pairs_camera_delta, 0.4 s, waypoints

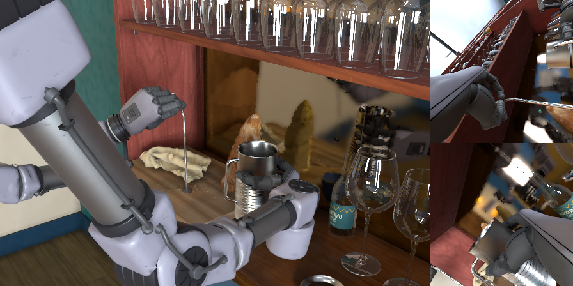R 93 56 1013, -61 -31 73, 79 -26 55, 82, tips 15 0 125, 25 97 127, 5 96 125, -15 95 122, -38 92 108. L -73 -87 1073, 80 -28 53, -39 44 81, 0, tips 15 -38 108, 21 -51 109, 5 -45 63, -12 -43 56, -28 -40 51. Base. Camera 1486, 0 -93 -37

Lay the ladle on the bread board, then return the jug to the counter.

R: position x=+17 y=+15 z=-13 rotation rx=-1.9 ry=+0.4 rz=+1.1 grip=-15 thumb thumb_x=+2 thumb_y=+33 thumb_z=-1 index index_x=+1 index_y=-13 index_z=+2 middle middle_x=+0 middle_y=-10 middle_z=+0 ring ring_x=+1 ring_y=-5 ring_z=+0 little little_x=-4 little_y=-1 little_z=+0 | L: position x=-20 y=+31 z=+56 rotation rx=-14.9 ry=-2.1 rz=-7.1 thumb thumb_x=+2 thumb_y=-5 thumb_z=-2 index index_x=-1 index_y=+6 index_z=-5 middle middle_x=+0 middle_y=+0 middle_z=+0 ring ring_x=+0 ring_y=+0 ring_z=+0 little little_x=+0 little_y=+0 little_z=+0 | base forward=+0 left=+0 turn_left=+0.0
